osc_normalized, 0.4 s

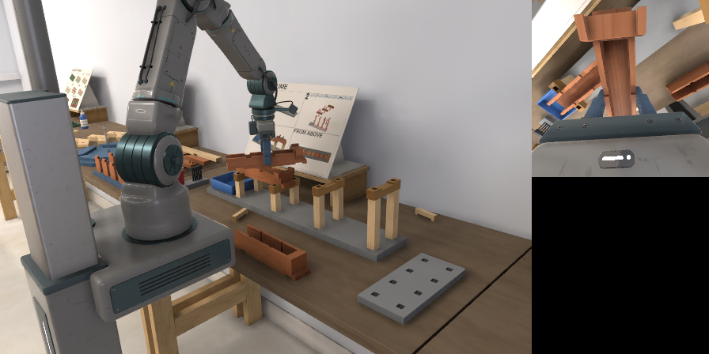R 489 128 186, 0 1 -100, -55 -84 -1, 50. Base. Camera -329 -837 548, 61 73 -32, 75 -66 -5

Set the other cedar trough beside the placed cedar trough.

[0.149, -0.353, 0.001, -0.008, 0.007, -0.813, 0.31, 0.000, 0.000, 0.000]
